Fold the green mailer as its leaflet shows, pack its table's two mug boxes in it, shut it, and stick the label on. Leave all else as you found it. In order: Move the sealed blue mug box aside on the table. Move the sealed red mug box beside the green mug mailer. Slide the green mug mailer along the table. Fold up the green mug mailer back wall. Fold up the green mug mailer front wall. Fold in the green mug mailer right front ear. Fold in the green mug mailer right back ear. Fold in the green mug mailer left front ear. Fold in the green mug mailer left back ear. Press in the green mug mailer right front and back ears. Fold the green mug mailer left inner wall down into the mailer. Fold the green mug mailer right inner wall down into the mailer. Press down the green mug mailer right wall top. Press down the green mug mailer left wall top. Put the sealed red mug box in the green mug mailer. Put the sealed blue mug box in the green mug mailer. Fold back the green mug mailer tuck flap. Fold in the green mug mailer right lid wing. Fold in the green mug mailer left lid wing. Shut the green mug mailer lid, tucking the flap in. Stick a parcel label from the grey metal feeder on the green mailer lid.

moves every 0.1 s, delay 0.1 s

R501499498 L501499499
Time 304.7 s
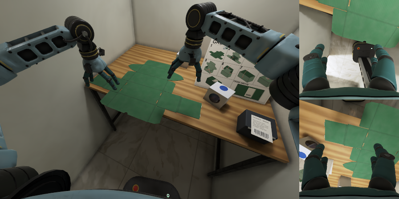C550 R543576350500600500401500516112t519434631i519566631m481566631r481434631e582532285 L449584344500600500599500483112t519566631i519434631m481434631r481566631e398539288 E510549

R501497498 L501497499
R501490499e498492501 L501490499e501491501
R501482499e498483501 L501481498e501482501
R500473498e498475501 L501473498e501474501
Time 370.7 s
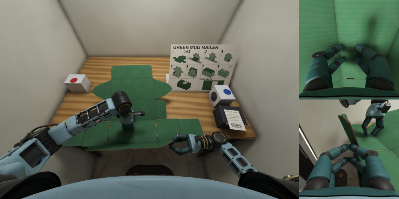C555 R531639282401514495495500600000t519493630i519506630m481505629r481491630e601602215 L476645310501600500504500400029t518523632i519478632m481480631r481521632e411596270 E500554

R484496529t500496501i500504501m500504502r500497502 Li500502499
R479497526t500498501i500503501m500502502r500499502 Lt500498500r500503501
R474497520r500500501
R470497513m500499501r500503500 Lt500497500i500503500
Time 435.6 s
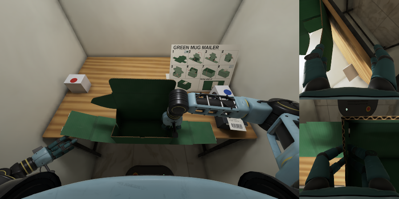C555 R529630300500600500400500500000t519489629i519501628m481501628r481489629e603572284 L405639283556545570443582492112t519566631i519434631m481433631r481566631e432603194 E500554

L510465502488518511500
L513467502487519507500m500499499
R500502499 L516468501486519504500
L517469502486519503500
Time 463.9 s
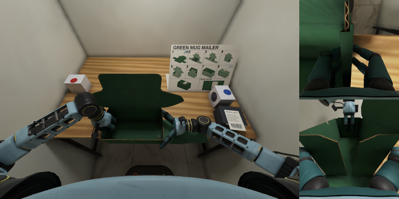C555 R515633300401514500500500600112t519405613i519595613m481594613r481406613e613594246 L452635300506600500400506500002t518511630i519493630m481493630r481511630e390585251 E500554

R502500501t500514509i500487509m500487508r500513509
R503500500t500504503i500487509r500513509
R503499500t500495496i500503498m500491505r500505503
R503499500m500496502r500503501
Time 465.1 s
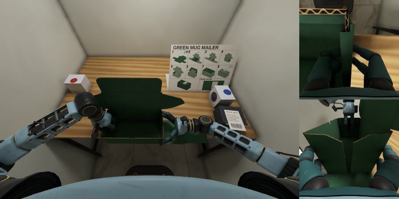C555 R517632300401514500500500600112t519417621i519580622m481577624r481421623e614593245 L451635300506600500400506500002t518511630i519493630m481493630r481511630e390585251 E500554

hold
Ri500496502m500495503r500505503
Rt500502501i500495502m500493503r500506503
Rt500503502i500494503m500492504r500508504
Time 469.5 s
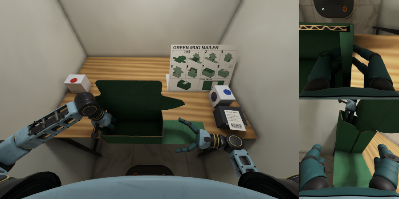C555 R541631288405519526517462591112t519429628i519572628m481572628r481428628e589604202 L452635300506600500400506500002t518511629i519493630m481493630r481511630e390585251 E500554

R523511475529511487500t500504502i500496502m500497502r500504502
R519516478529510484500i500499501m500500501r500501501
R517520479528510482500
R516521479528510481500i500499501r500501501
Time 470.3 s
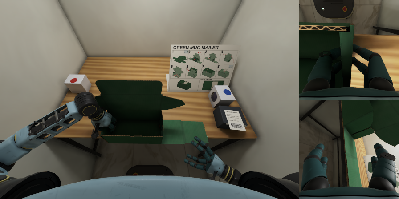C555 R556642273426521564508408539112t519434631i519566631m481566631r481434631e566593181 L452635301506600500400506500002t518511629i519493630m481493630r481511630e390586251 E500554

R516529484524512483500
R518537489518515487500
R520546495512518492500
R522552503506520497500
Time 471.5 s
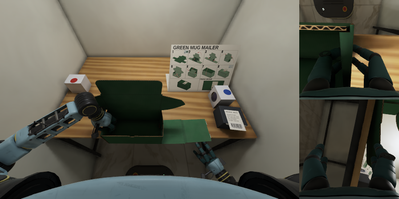C555 R573658282455521587475404510112t519434631i519566631m481566631r481434631e554602192 L452635301506600500400506500002t518511629i519493630m481493630r481511630e390586251 E500554

R504456504495484479500
R501472503496488487500
R500486502498494494500
hold
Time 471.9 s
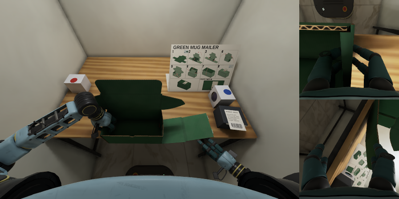C555 R574644282448537577451413509112t519434631i519565631m481566631r481434631e562595183 L452634301506600500400506500002t518511630i519493630m481493630r481511630e390585251 E500554

Ri500502499
hold
R500498500499499499500
R500488501497494494500i500503499
R499476503493488489500
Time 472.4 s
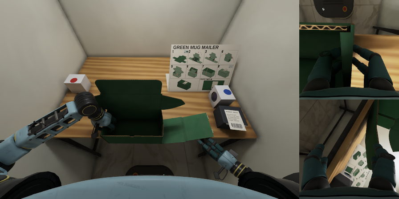C555 R575643282448538576450414509112t519434631i519565631m481566631r481434631e563594182 L452634300506600500400506500002t518511629i519493630m481493630r481511630e390585251 E500554

R497467504491484486500i500502500e527494497
R495465504489483486500i500499500e529498502
R492466504488482489500e535501508
R488468503487482493500
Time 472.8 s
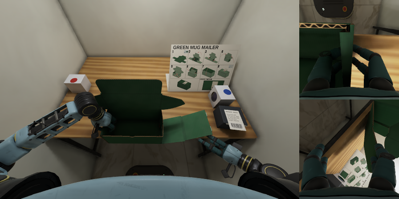C555 R574634283443552563437423508112t519434631i519567631m481565631r481434631e570592182 L451634301506600500400506500002t518511629i519493630m481493630r481511630e390585251 E500554

R485469503486481496500
R483470503486481497500
R482471504486481498500m500502499
R479473504485482498500
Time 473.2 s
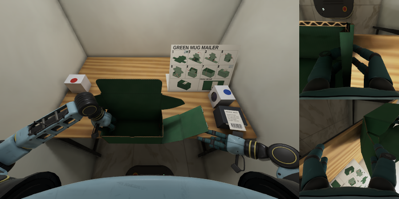C555 R568622283435567537430429504112t519434631i519566631m481565632r481434631e592593191 L452635300506600500400506500002t518511629i519493630m481493630r481511630e390586251 E500554

R475473505485482498500
R471474505485482498500e555492555
R464475505486483499500m500502499e551487562
R456476504486483500500e545485570
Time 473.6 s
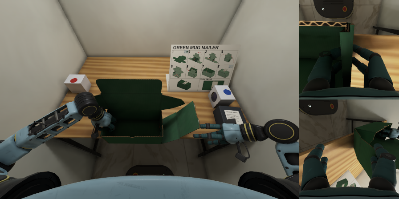C555 R560614284432572513427431502112t519434631i519566631m481565631r481434631e606593204 L451635300506600500400506500002t518511629i519493630m481493630r481511630e390585251 E500554

R450480504486483501500m500502499e534485577
R447485504486484501500m500502499e519490580
R446494504490489501500e501502568
R445501504494494501500e486515552
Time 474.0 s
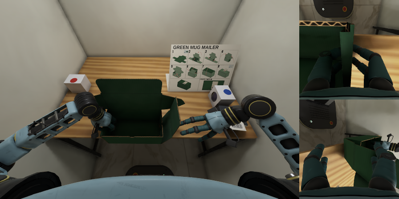C555 R544607285433573486427432499112t519434631i519566631m481567631r481434631e619588230 L451634300506600500400506500002t518511630i519493630m481493630r481511630e390585251 E500554

R445509503e475525538
R446514503
R456517508502501501500m500499501
R466518513504503501500
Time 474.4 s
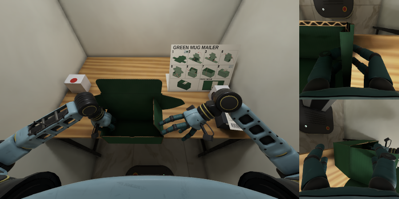C555 R524610286434572478427432499112t519434631i519566631m481568630r481434631e610596248 L451634300506600500400506500002t518511629i519493630m481493630r481511630e390585251 E500554

R475518517505505501500m500499501
R480519519506506501500
R483520519506507500500m500498501
R486522519507508500500
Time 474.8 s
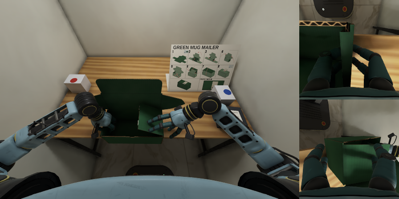C555 R516616291432572485427432499112t519434631i519566631m481568630r481434631e606599249 L452634300506600500400506500002t518511629i519493630m481493630r481511630e390585251 E500554

R488524518507508499500m500497501
R491524516507508499500
R495517511505506500500m500496501
Rm500497501
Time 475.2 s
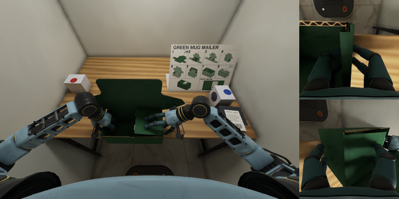C555 R512625298432573498427432500112t519434631i519566631m481567631r481434631e603603248 L452634300506600500400506500002t518511629i519493630m481493630r481511630e390585251 E500554

R500503502
Ri500500501m500498501
hold
R499500501t500506500i500493501m500499501r500506500
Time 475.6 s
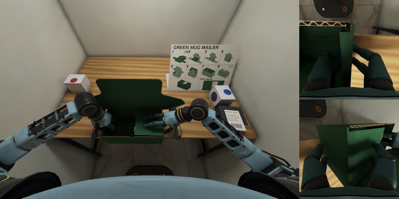C555 R512626299431573500427431500112t519434631i519566631m481566631r481434631e603603247 L452634300506600500400506500002t518511629i519493630m481493630r481511630e390585251 E500554

R498498503500501501500t500513500i500488500m500499500r500512500
R498496505500501502500i500497500r500512500
R498497504500501500500t500503500m500499500r500503500
R497500502500500496500t500504502i500493503m500491503r500507503
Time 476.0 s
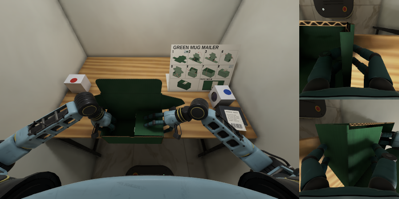C555 R512625300431572501428431501103t519442630i519561631m481565631r481441631e602603247 L451634300506600500400506500002t518511630i519493630m481493630r481511630e390585251 E500554

R496504501500500492500t499505502i500487503m500489502r500508502
R497506501500500490500t499509502i500486502m500488502r500510502
R497506500500500489500i500492500r500510501
R498506500500500489500i500497500m500495500
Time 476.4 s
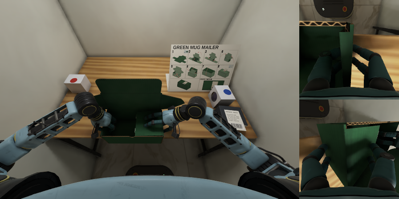C555 R511626300436577501423436501096t519443631i519555633m481556633r481443632e601603250 L451634300506600500400506500002t518511629i519493630m481493630r481511630e390585251 E500554

R499506500500500490500t500506501r500508501
R499506500500500490500t500506501i500499500m500497500r500507501
R499506500500500490500t500505500i500495500m500497500
R500506500500500490500m500496500
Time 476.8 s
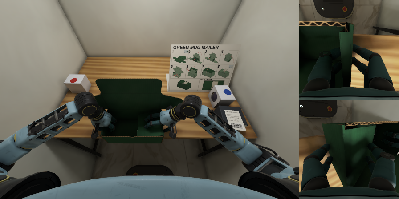C555 R512628300447585501415447501087t518449632i519552633m481552633r481449632e598603255 L451634300506600500400506500002t518511629i519493630m481493630r481511630e390585251 E500554

R501506500500500490500t500503500i500495500m500495500r500504500
R502505500500500490500t500503500i500495500m500494500r500504500
R502505500500500490500t500503500i500495500m500496500r500505500
R502504500500500490500t500503500i500495500r500505500
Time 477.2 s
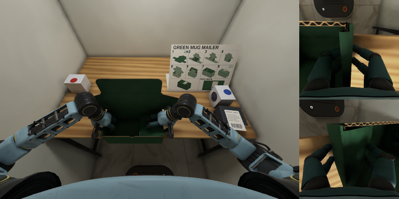C555 R512630300457590501410457501079t518453632i519548633m481548633r481454633e596603258 L452634300506600500400506500002t518511629i519493630m481493630r481511630e390585251 E500554

R503504500500500490500t500504499i500495499m500496499r500505499
R503503500499500491500t500504499i500495499m500496499r500504499
Rt500504499i500494499m500495499r500504499
Rt500506499i500492499m500493499r500506499
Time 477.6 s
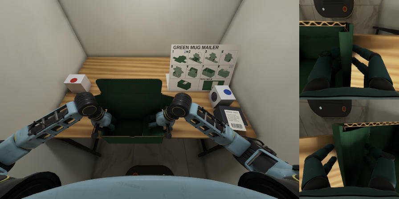C555 R514632300469595501405469502069t518458631i519544632m481545632r481460632e593603263 L452634300506600500400506500002t518511629i519493630m481493630r481511630e390585251 E500554

Rt500506500i500491500m500492499r500507499
Rt500507500i500491500m500491499r500507499 L500500500500500500500
R500500500t500507500i500490499m500491499r500508499
Rt500507499i500490499m500491499r500508499
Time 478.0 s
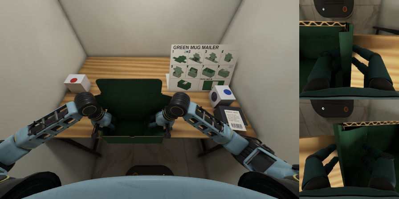C555 R514632300470595500405470502056t518465631i519537631m481538631r481465631e593603263 L452634300506600500400506500002t519511629i519493631m481493630r481511630e390585251 E500554

Rt500508499i500489499m500491499r500511499
Rt500510499i500490499m500491499r500513498
Rt500511499i500490499m500491499r500514498
Rt500512498i500490498m500490498r500516497 L501501498
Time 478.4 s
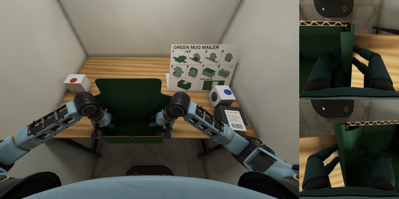C555 R514632300470595500405470502045t518468631i519530631m481531631r481469631e593603262 L451634300506600500400506499002t519511630i519493630m481493630r481511630e390585250 E500554

R499500498500500499500t500513497i500489497m500490498r500517496 L503505498500501499500
R499501498500500497500t500514497i500489497m500490498r500518495 L504509497
R499502498501499496500i500490497m500492498r500518495 L504509497
R499502499501499496500t500512497i500492498m500493498r500518495
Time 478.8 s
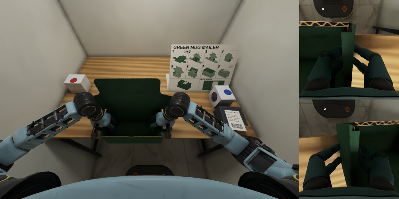C555 R515632300472596500404472502030t518474630i519521629m481522629r481475630e593603263 L451634300506600501400506500002t518511630i519493630m481493630r481511630e390585250 E500554

R499502499500500494500
R500502499500500493500t500515496i500490498m500491498r500521493
R501501499500500492500t500515496i500489497m500490498r500522493
R502501500500500492500t500515496i500488496m500489497r500522492
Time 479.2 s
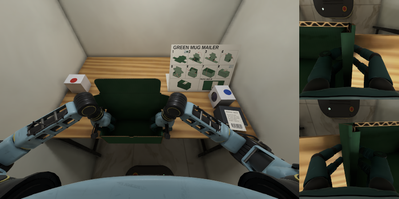C555 R516633300481598500402481502022t518479629i519518629m481518628r481480629e590603265 L451634300506600501400506500002t518511629i519493630m481493630r481511630e390585250 E500554

R502501500500500491500t500515495i500485495m500487496r500523491
R503501500500500491500i500483494m500485495r500523490e494495512
Rt500515494i500482493m500483494r500523489
Ri500480492m500482493r500524488
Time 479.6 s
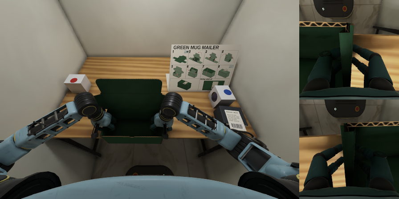C555 R517634300490599500401490502020t518482630i519518629m481519629r481482630e589601269 L452635300507600501400507500002t518511629i519493630m481493630r481511630e390585251 E500554

Rt500515494i500479492m500481493r500524488
Rt500516493i500479491m500480492r500526487
Rt500517493i500478491m500479492r500527486
Rt500518492i500477490m500478491r500528485
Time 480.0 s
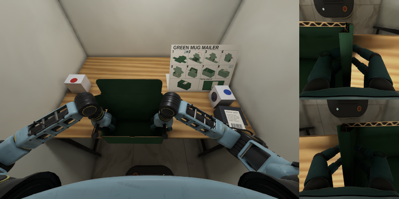C555 R517634300491600500400491502019t518482629i519518629m481518629r481483630e588601269 L452635300507600501400507500002t518511629i519493630m481493630r481511630e390585251 E500554

R501501500500499499500i500476489m500477490r500529484e502497504
R502501500t500519491i500475488m500476489r500530483e504495505
R503501500t500520491i500474488m500475489e505493506
R503501499t500520490i500472487m500474488r500532481e505493506
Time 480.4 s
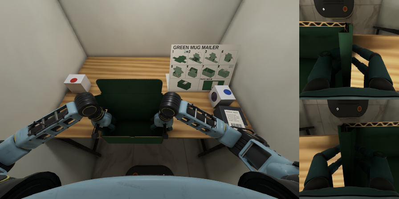C555 R518634300491600500400491501019t518483629i519518629m481518629r481483630e590600270 L452634300507600501400507500002t518511629i519493630m481493630r481511630e390585251 E500554

R503501500t500521490i500471486m500473487r500532480
R503501500500499498500i500470485m500472486r500533479
Rt500522489i500469484m500471485r500534478
hold
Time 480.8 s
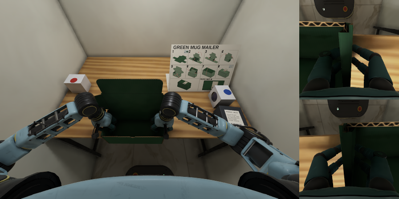C555 R518633300491600500400491501018t518483629i519518629m481518629r481484629e591599271 L452634300507600501400507500002t518511629i519493630m481493630r481511630e390586251 E500554

Rt500523488i500467482m500469484r500535476
hold
Rt500522487i500472484r500535475
Rt500523487i500473485m500475486r500535474
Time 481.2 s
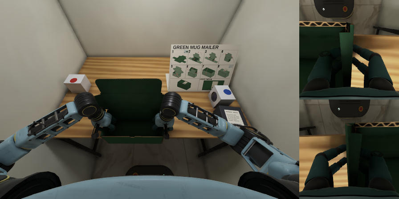C555 R519634300493600500400493500003t519489627i519508625m481509625r481489627e591598271 L452634300507600501400507500002t519511629i519493630m481493630r481511630e390585251 E500554

Ri500472484m500474485r500536473
Rt500524486i500471482m500473484r500536472
Ri500470481m500472483r500537471
R498499499 L500506499
R499499499500500501500 L501501499
R506499504 L507500505
